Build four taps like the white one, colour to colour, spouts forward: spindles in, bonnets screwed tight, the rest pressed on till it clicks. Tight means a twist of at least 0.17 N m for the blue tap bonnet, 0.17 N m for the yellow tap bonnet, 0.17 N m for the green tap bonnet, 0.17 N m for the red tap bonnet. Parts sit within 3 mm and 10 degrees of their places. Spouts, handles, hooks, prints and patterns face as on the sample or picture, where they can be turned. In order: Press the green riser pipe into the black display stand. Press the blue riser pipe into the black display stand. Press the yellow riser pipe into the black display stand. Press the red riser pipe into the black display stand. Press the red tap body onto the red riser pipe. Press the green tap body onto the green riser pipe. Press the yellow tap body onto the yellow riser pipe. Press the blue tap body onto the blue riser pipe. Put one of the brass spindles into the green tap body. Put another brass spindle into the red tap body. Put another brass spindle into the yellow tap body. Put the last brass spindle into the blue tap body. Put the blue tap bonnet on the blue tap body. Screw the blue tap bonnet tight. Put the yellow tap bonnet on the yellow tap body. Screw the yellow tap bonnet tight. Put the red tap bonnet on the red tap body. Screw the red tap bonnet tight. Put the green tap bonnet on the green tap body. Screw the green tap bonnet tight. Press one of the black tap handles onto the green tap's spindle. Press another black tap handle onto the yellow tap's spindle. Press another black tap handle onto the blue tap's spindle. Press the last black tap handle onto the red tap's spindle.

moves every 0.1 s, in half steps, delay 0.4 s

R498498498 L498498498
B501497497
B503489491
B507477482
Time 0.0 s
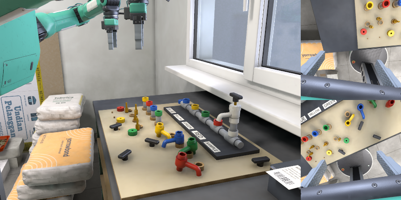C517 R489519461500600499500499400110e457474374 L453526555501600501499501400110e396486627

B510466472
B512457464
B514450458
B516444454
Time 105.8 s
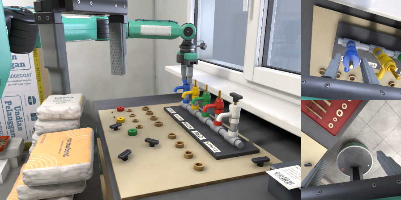C517 R480519331500600499459499409110e415474264 L538562530500600500544500410043e444502535

L496498498500384500500
L496498498502384500500
L498496500502384500500
L498496500500384500500
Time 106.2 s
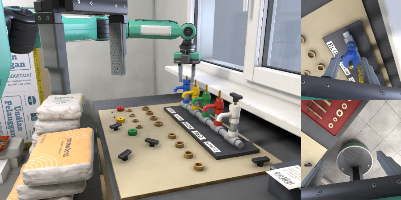C517 R480519331500600499459499409110e415474264 L538562530500600500597500477043e444502535

L496498500500392500487
L496498498500434500500
L498496500500478498500
hold
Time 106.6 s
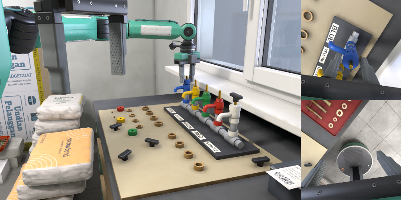C517 R480519331500600499459499409110e415474264 L538562530500600500579500561043e444502535

L498496500500508500496
L498496500500548500500
L498496500500592498500
L498496500500612498500
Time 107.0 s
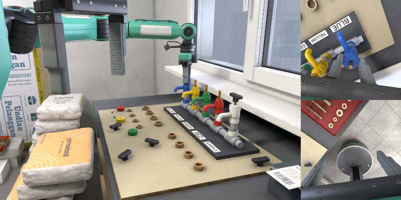C517 R480519331500600499459499409110e415474264 L537562530500600500539500592033e444502535

L498496500500616500500
L498496500500616500500
L498496500500616498500
L498496500500616500500
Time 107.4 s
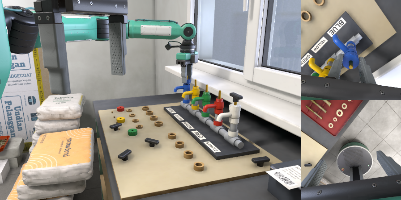C517 R480519331500600499459499409110e415474264 L537562530500600500569500572033e444502535

L498496500500616500500
L498496500500616500500
L496496500500616500500
L496496500500616500500
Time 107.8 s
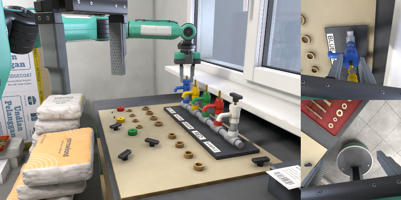C517 R480519331500600499459499409110e415474264 L537563530500600500600500493033e444502535

L496496500500616500500
L496496500500616500500
L496496500500616500500
L496496500500616500500
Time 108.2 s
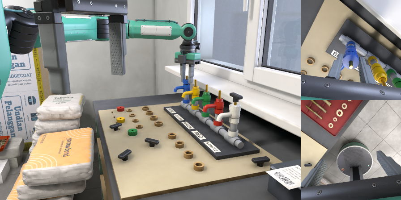C517 R480519331500600499459499409110e415474264 L538563530500600500557500418033e444502535

L498496500500616500500
L498496500500616500500
L496496500500616498500
L496496500500616498500
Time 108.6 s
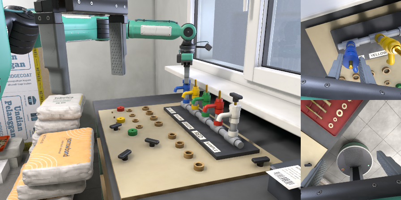C517 R480519331500600499459499409110e415474264 L538563530500600499473499404033e444502535

L498496500500616500500
L498496500500616500500
L498496500500616500500
L498496500500616498500
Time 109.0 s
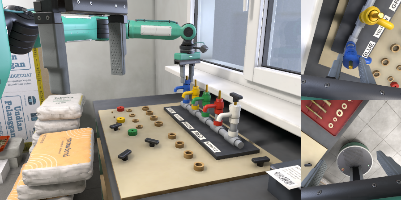C517 R480519331500600499459499409110e415474264 L537563530500600500408500461033e444502535

L498496500500616498500
L498496500500616498500
L498496500500608498500
L498496500500568498500
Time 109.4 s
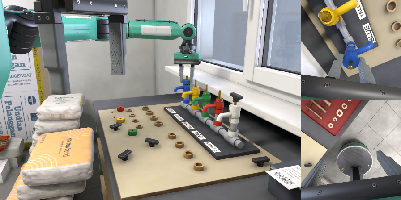C517 R480519331500600499459499409110e415474264 L537563530500600499411500546033e444502535

hold
hold
L498496500500500500500
hold
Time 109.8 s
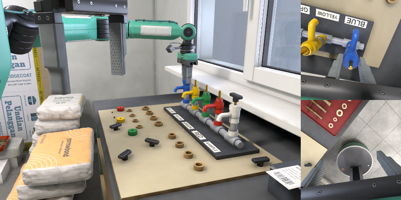C517 R480519331500600499459499409110e415474264 L537563530500600499477500597033e444502535

hold
L498496500500498498510
hold
L498498498500500500500
hold
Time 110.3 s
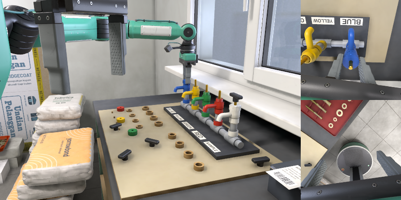C517 R480519331500600499459499409110e415474264 L537563530500600500488500599033e444502535

L496498498500492500500
L496496500500450500500
L496496500500406500500
L498498500500386500500
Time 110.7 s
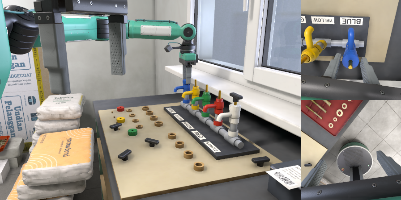C517 R480519331500600499459499409110e415474264 L538563530500600500487500599043e444502535

L498498500502384500500
L496498498502384500500
L496496498500384500500
L496496500500382500500
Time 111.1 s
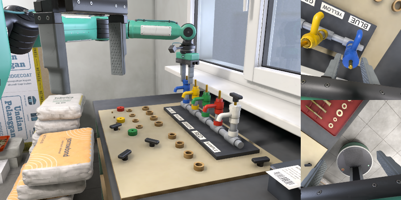C517 R480519331500600499459499409110e415474264 L537563530500600499443501582043e444502535

L498496500500382500500
L498498500500384500500
L496498500500384500500
L496498498500384500500
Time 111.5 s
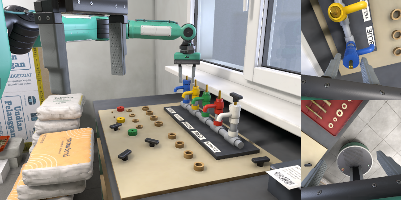C517 R480519331500600499459499409110e415474264 L537563530500600500400500507043e444502535

L496496498500384500500
L498496498500382500500
L498496500500382500500
L496498500500384500500
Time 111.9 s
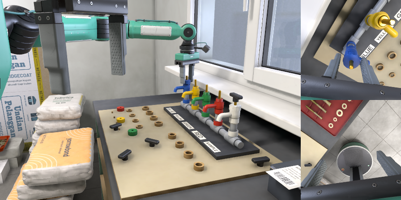C517 R480519331500600499459499409110e415474264 L537563530500600500432500427043e444502535

L496498500500384500500
L496496500500384500500
L498496498500384500500
L498496498500382500500
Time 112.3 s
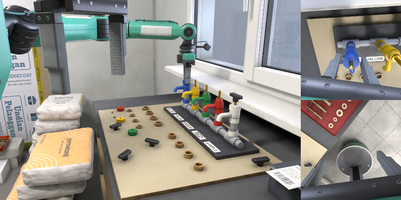C517 R480519331500600499459499409110e415474264 L538563530500600500515500401043e444502535

L498498500500382500500
L496498500500384500500
L496498498500384500500
L496496500502384500500
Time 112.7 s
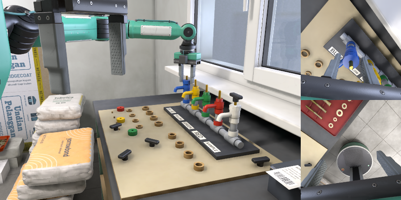C517 R480519331500600499459499409110e415474264 L537563530500600499586500449043e444502535

L496496500502392500487
L498498498500432500500
hold
L498498500500496498500
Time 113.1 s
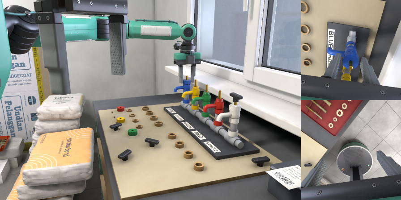C517 R480519331500600499459499409110e415474264 L537563530500600499593500536043e444502535

L498498500500508498500
L498498500500550500496
L498498500500594500500
L498498498500614500500
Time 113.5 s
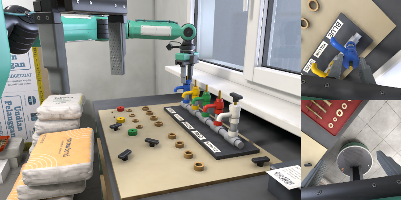C517 R480518331500600499459499409110e415474264 L537563530500600500571500570033e444502535

L498498498500616500500
L498498498500616500500
L496498500498618500500
L496498500498618500500
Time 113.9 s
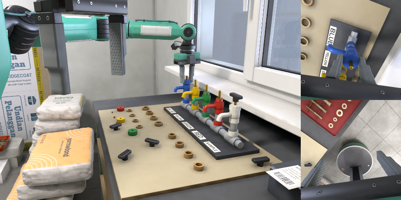C517 R480519331500600499459499409110e415474264 L537563530500600500596500529033e444502535

L496498500500616500500
L496498498500616500500
L496498498500618500500
L496498500500618500500
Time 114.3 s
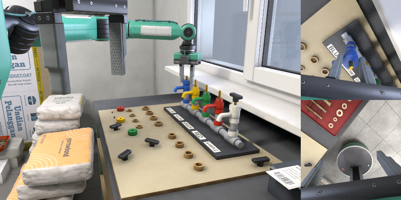C517 R480519331500600499459499409110e415474264 L537563530500600499583500444033e444502535

L496498500500616500500
L496498500500616500500
L496498500500618500500
L496498500500618500500
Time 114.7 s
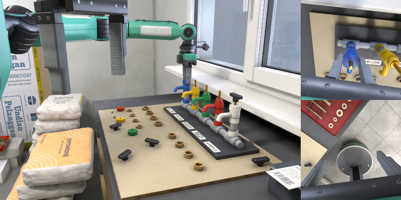C517 R480519331500600499459499409110e415474264 L537563530500600500508500400033e444502535

L496498500500616500500
L496498500500616500500
L498498502500616500500
L498498502500618500500
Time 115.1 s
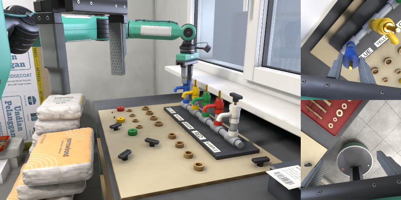C517 R480519331500600499459499409110e415474264 L537563530500600500427500432033e444502535

L498498502500618500500
L498498502500616500500
L498498502502616500500
L498498502502616498500
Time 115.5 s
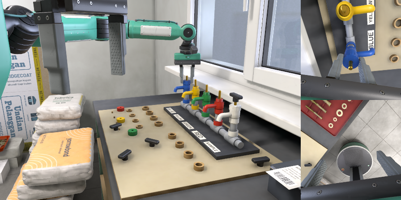C517 R480519331500600499459499409110e415474264 L537563530500600499401500513033e444502535

L498498502500608498500
L498498500500568500500
L498498500502524500500
hold
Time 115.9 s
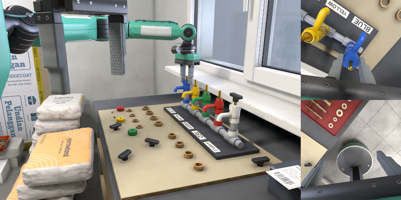C517 R480519331500600499459499409110e415474264 L537563530500600499448500586033e444502535

hold
L498496500500500498510
hold
hold
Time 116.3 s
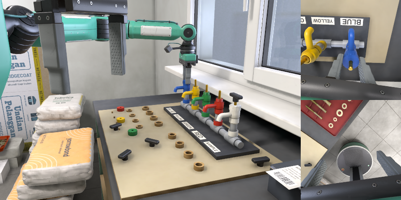C517 R480519331500600499459499409110e415474264 L537564530500600499487501599033e444502535

hold
L498498500502474500500
L498498500502428500500
L496498498500396500500
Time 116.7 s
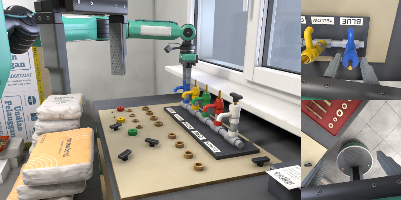C517 R480519331500600499459499409110e415474264 L537563530500600499488501599043e444502535

L496496498500388500500
L496496500500388500500
L496498500500386500500
L496498500500386500500
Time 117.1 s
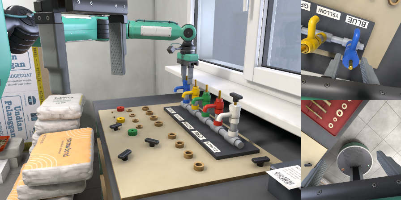C517 R480519331500600499459499409110e415474264 L538564530500600500453500588043e444502535

L498498500500388500500
L498496500500388500500
L496496498500386500500
L496496498500386500500
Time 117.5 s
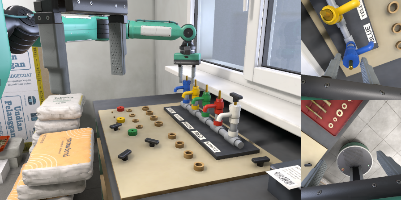C517 R480519331500600499459499409110e415474264 L537564530500600500402500522043e444502535

L496496500500388500500
L496498500500388500500
L498498500500386500500
L498498498500386500500
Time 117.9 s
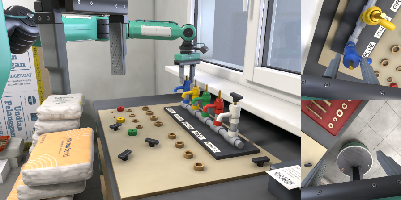C517 R480519331500600499459499409110e415474264 L537564530500600499420500440043e444502535

L496498498500386500500
L496496500500388500500
L496496500500388500500
L496498500500386500500
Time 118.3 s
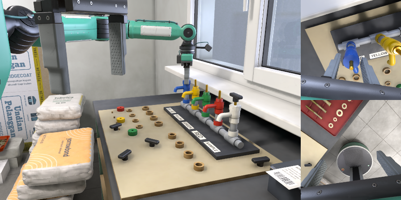C517 R480519331500600499459499409110e415474264 L538564530500600499494500400043e444502535

L496498500500386500500
L498496500500388500500
L498496498500388500500
L496498498500386500500
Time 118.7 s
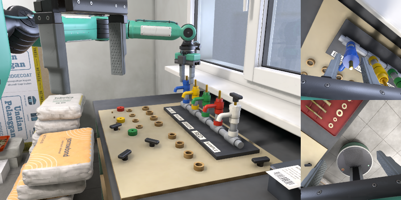C517 R480519331500600499459499409110e415474264 L537564530500600500572500431043e444502535

L496496500500386500500
L496496500500414500484
L496498498500460500500
hold
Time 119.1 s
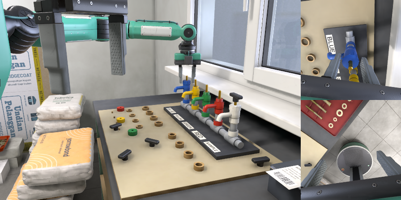C517 R480519331500600499459499409110e415474264 L537564530500600500599500510043e444503535

L498498500500498500500
L498498500500526500492
L498498500500574500500
L498498500500606498500
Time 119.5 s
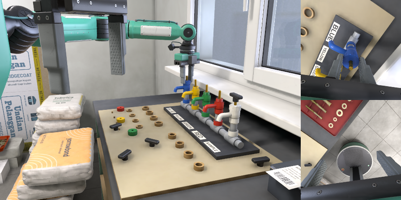C517 R480518331500600499459499409110e415474264 L537563530500600500582500557033e444502535

L498498498500616498500
L498498498500616500500
L498498498500616500500
L496498500500616500500
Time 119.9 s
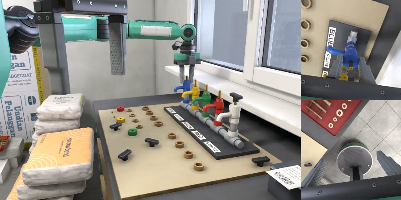C517 R480519331500600499459499409110e415474264 L537563530500600499597500525033e444503535

L496498500500616500500
L496498500500616500500
L496498500500616500500
L496498500500616500500
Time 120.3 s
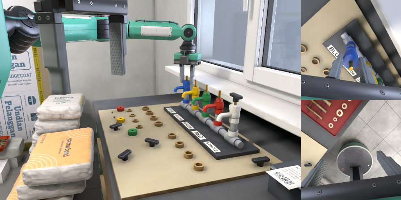C517 R480519331500600499459499409110e415474264 L537564530500600500580500440033e444503535

L496498500500616500500
L496498500500616500500
L496498500500616500500
L496498500500616500500
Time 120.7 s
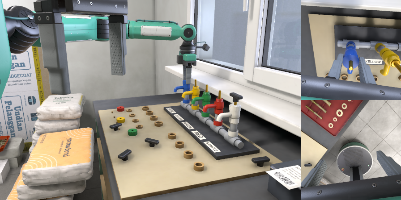C517 R480519331500600499459499409110e415474264 L537564530500600500504500400033e444502535

L496498500500616500500
L496498502500616500500
L496498502500616500500
L498498502500614500500
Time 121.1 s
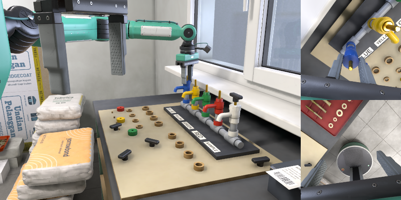C517 R480519331500600499459499409110e415474264 L537564530500600500425500433033e444502535

L498498502500614500500
L498498502500606500500
L498498502500586500500
L498498502500572500500
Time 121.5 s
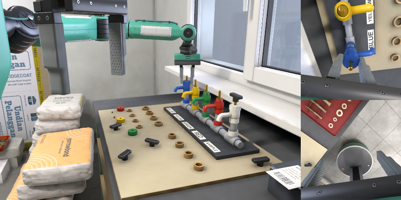C517 R480519331500600499459499409110e415474264 L537564530500600500401500516033e444502535

L498498502500570498500
L498498500500554498500
L496498500500528500500
hold
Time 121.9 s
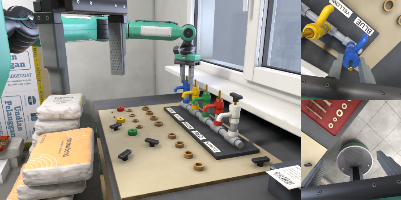C517 R480519331500600499459499409110e415474264 L537564530500600499437500577033e444503535

L496498500
L496498500502500500504
hold
L496498500500500500500
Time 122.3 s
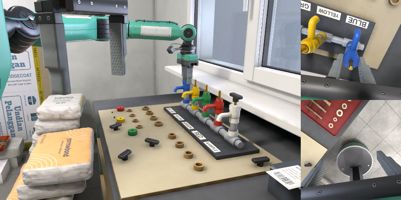C517 R480519331500600499459499409110e415474264 L538564530500600499463501593033e444502535

L496498500500514500500
L496498500500540500500
L496498500500546500500
hold
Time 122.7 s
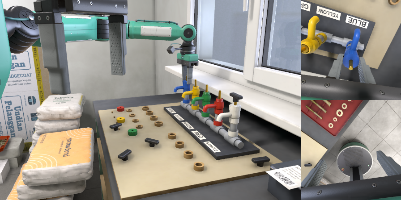C517 R480519331500600499459499409110e415474264 L538564530500600500463500593032e444502535

L496498500500510500500
hold
L496498500
hold
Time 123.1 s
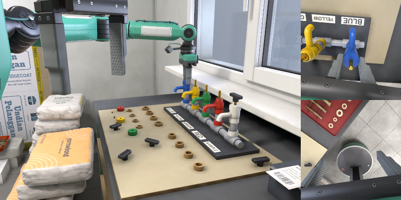C517 R480519331500600499459499409110e415474264 L538564530500600499485501599033e444503535

hold
L496498500500504500510
hold
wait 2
L496482498
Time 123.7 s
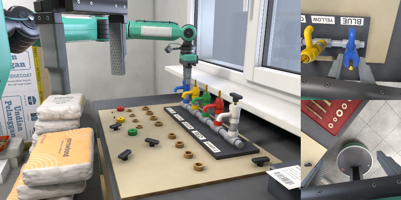C517 R480519331500600499459499409110e415474264 L538564530500600499486501599033e444503535

L496458498
L488444497500498498500
L477446492500496500500
L454466481500494500503
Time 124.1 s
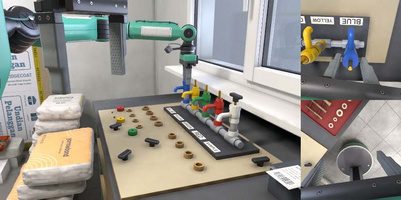C517 R480519331500600499459499409110e415474264 L537564530500600499487501599043e444503535

L427498469500490498500
L403524463500486500500
L395540460500482500500
L398548458500482500500
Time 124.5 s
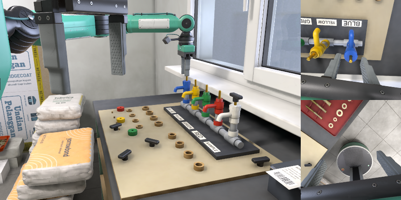C517 R480519331500600499459499409110e415474264 L534554529500600499486501599043e442498536

L398552458498482500500
L397552460498482500500
L397548460500482502500
L399548460500482502500
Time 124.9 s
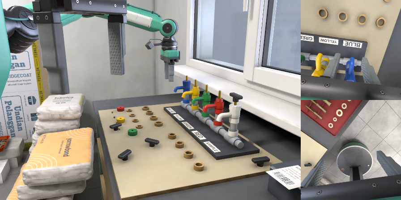C517 R480518331500600499459499409110e415474264 L514560521501600501475499597046e428477538

L402550458498482500500
L403550461498484500500
L409550463500486500500
L423546468500488500500
